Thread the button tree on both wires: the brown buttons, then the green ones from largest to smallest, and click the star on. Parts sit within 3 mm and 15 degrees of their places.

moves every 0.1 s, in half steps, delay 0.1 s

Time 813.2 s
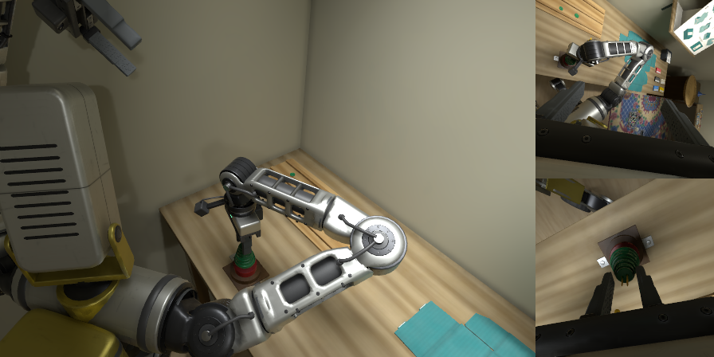C540 R484661380500600500461500592032e544610339 L450545372568570480541441431110e376568378

R530438520
R558452536e504498486
R577482550e509512488
R585510555e510522494
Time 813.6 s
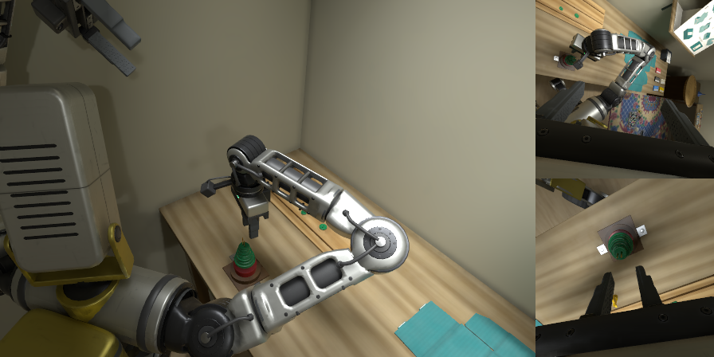C540 R491649384500600500461500592032e543608336 L450545372568570480541441431110e376568378

R586532557499498498500e512530498
R584546554e512530500
R580554551502498499500e509530504
R577558550502498499500e507526505
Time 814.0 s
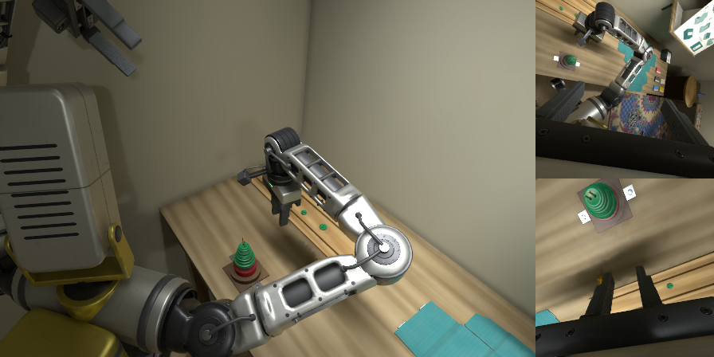C540 R508654396500600499460500592032e546613336 L450545372568570480541441431110e376568378

R575560551
R575558551
R571554547502498499500
R564550544
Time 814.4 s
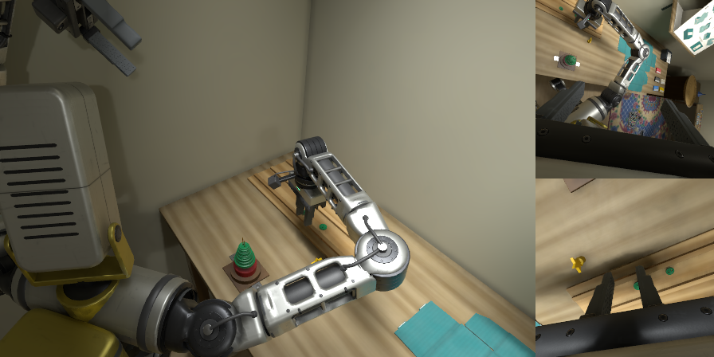C540 R525666406499600500459500591032e547619338 L450545372568570480541441431110e376568378

R553544536
R542540529499498498500
R531532522
R522524515
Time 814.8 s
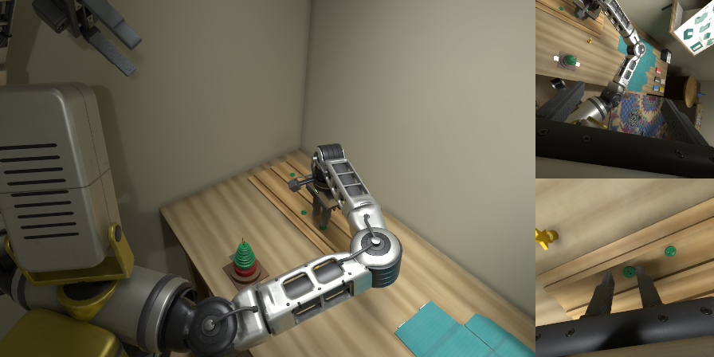C540 R537675414500600499458500591032e546622343 L450545372568570480541441431110e376568378

R512514509
hold
hold
hold
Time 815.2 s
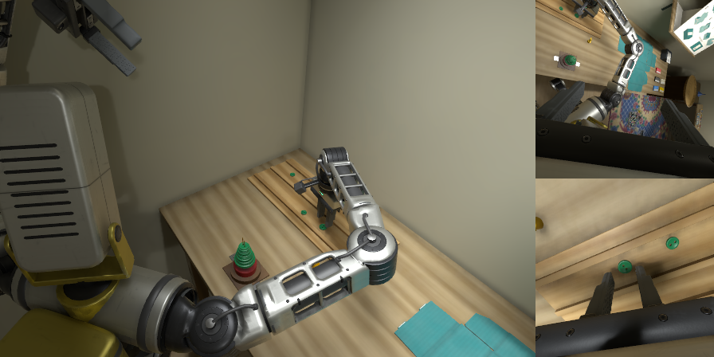C540 R540679416500600499458501591032e546624345 L450545372568570480541441431110e376568378

R497516499
R497534499
R500536500
R500524500
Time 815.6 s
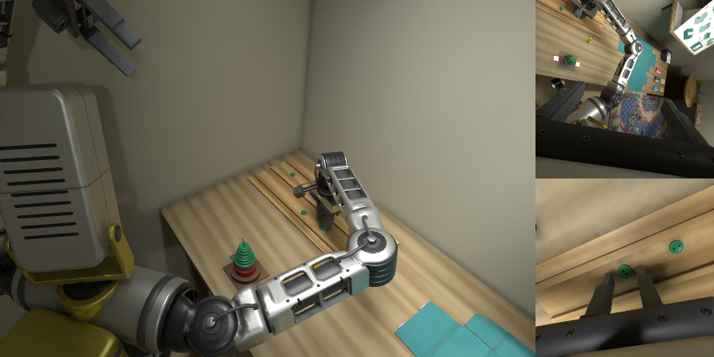C540 R540683416500600499458501591032e546625345 L450545372568570480541441431110e376568378

R500512500
hold
hold
hold
R500500500500500500485
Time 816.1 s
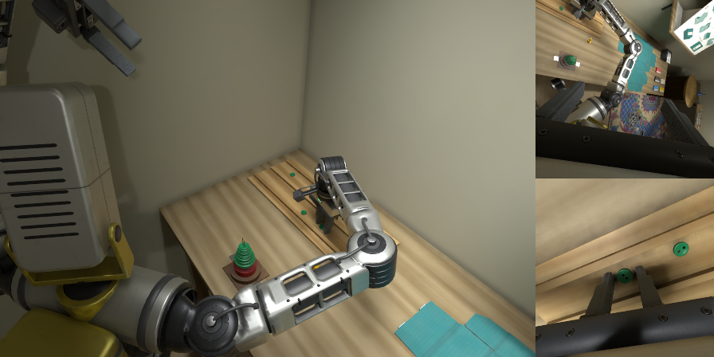C540 R540686416500600500458500591032e546626345 L450545372568570480541441431110e376568378

hold
hold
hold
R499488498500500500495
R497466499500502500500
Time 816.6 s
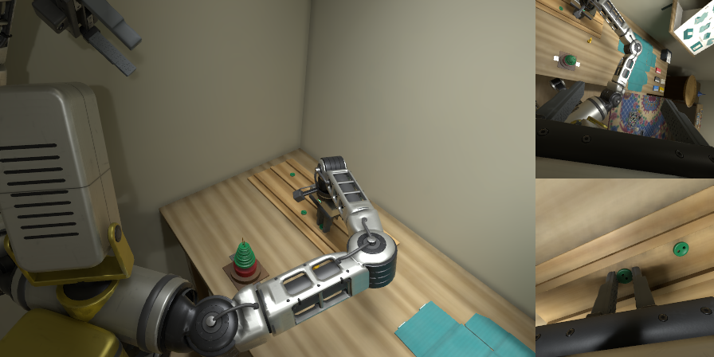C540 R540686416500600500458500591022e546626345 L450545372568570480541441431110e376568378

R487444494500512500500e498474492
R469434481500530500500e500470484
R452436468500550500500e502472476
R439444459500564500500e503476473
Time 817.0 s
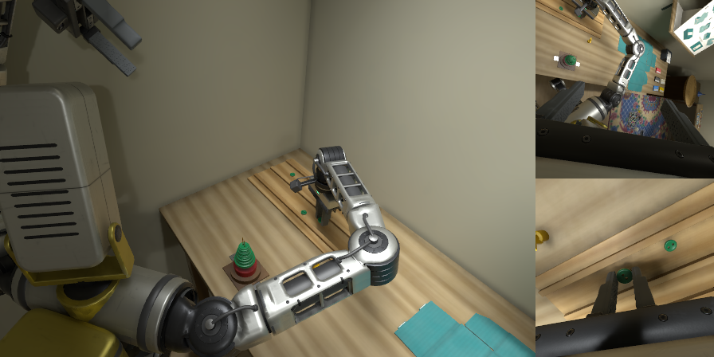C540 R536675414500600500468500595022e546622343 L450545372568570480541441431110e376568378

R433452455500572500500e503478473
R434458457500574500500e501480478
R437460458499576503500e498480485
R440462460499576503500e498480488
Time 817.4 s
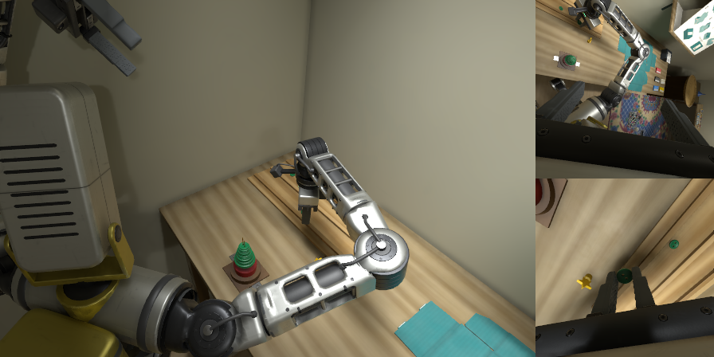C540 R523664405501600500518499598022e547617338 L450545372568571480541441431110e376568378

R441462462498576501500e494474490
R440464463500574500500
R439464461500574500500
R437462458500576500500
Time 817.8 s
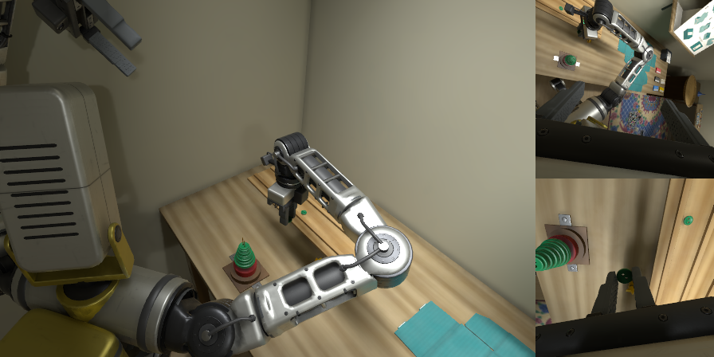C540 R510656397500600500567500574022e546612335 L450545372568570480541441431110e376568378

R433468455498572501500
R430480455498566501500
R435492459500554500500e486468496
R444502463500542500500
